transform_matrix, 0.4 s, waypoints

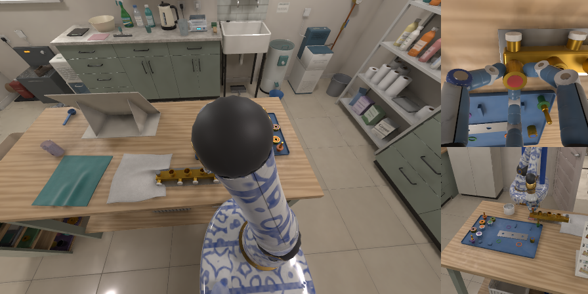R 358 143 946, 3 6 -100, 51 86 7, 24, tips 0 -21 146, 18 10 145, -16 9 145. Base. Head -4 54. Camera 13 146 1588, 59 -4 -81, -7 -100 0
matrix: -0.862 0.506 0.029 0.358 0.507 0.860 0.063 0.143 0.007 0.069 -0.998 0.946; gripper: 0.024; thumb: 0.000 -0.021 0.146; index: 0.018 0.010 0.145; middle: -0.016 0.009 0.145
base: 0.000 0.000 0.000
head: -0.070 0.943

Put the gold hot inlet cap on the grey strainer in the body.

matrix: -0.862 0.506 0.030 0.358 0.507 0.860 0.063 0.143 0.006 0.070 -0.998 0.943; gripper: 0.009; thumb: 0.000 -0.004 0.138; index: -0.002 -0.001 0.134; middle: 0.003 -0.003 0.134
